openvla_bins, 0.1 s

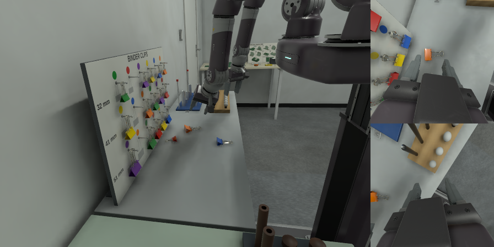R 253 -174 1128, -8 81 58, 87 -23 44, 63. L 61 -67 920, -24 48 85, 95 28 12, 57. Base. Camera 425, -5 -92 -39

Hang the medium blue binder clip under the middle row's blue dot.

128 128 128 128 128 128 172 135 135 123 115 152 140 153 128 128 128
